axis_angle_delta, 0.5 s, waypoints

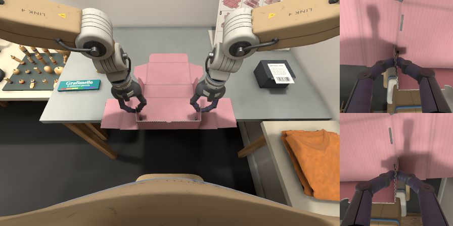R 390 -118 63, -4 10 -99, -14 -99 -9, 0, tips 0 -8 146, 0 6 146. L 388 127 64, -4 -10 -99, 15 -98 9, 0, tips 0 6 146, 0 -8 146. Base. Head 0 60. Camera 89 0 561, 50 0 -87, 0 -100 0

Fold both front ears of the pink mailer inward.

right position: 0.0 -0.2 0.0; rotation: -0.44 0.16 -0.88 0.9; thumb: 0.0 -0.1 0.0; index: 0.0 0.1 0.0
left rotation: 0.42 0.00 0.91 0.9; thumb: 0.0 0.1 0.0; index: 0.0 -0.1 0.0
base: 0.0 0.0 0.0
head: 0.0 -0.1
